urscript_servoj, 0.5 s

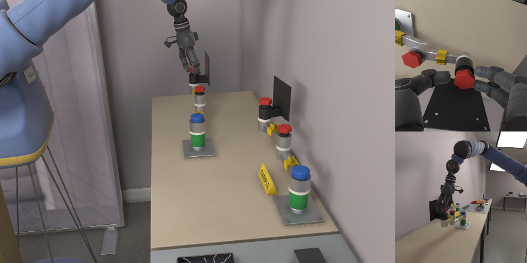R joints 126 -3 -116 98 -61 20 95, 720 209 204, 20 -1 -98, -9 100 -3, 42, tips 0 -31 159, 15 33 160, -15 35 161. Torso joints 652. Base. Camera 447 -1354 712, 16 88 -44, 98 -19 -3
servoj([2.1950, -0.0518, -2.0272, 1.7063, -1.0606, 0.3511, 1.6584])
rq_move(185)
set_thumb([0.000, -0.031, 0.159])
set_index([0.015, 0.033, 0.160])
set_middle([-0.015, 0.035, 0.161])
set_torso([0.652])
set_base([0.000, 0.000, 0.0000])

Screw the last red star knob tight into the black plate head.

servoj([2.2109, -0.0075, -2.0607, 1.7411, -0.9325, 0.3579, 1.2672])
rq_move(194)
set_thumb([0.000, -0.026, 0.159])
set_index([0.015, 0.032, 0.160])
set_middle([-0.015, 0.034, 0.161])
set_base([0.000, 0.000, 0.0001])
